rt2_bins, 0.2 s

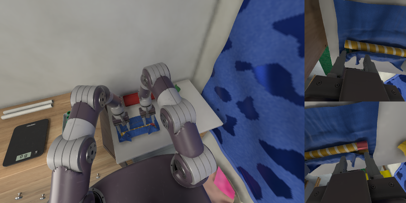R 415 -149 67, -31 0 -95, -2 -100 0, 47. L 416 18 68, -30 0 -96, -3 -100 1, 47. Base. Head -20 52. Camera 15 -26 831, 58 -21 -79, -34 -94 0

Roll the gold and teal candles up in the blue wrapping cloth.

0 128 127 138 128 117 128 115 128 128 137 128 117 128 116 128 128 128 128 128
